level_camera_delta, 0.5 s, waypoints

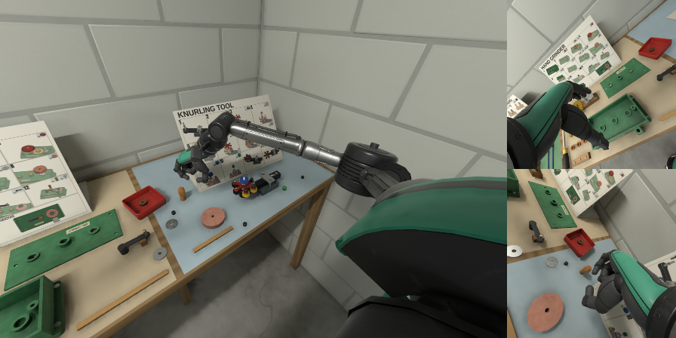R -169 402 452, 1 100 -1, -96 1 29, 13, tips 17 27 107, 17 67 108, 7 44 74, -10 40 66, -22 39 59. L -458 267 74, 0 100 0, 61 0 -79, 96, tips 15 12 123, 21 -106 124, 4 -106 125, -13 -107 122, -28 -104 102. Base. Head -38 34. Camera 1369, 3 61 79, 100 -4 0

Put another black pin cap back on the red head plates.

R425546470500474501499t500500500i500500500m500500499r500500500l500500500 L500500500 B500500500 E501500
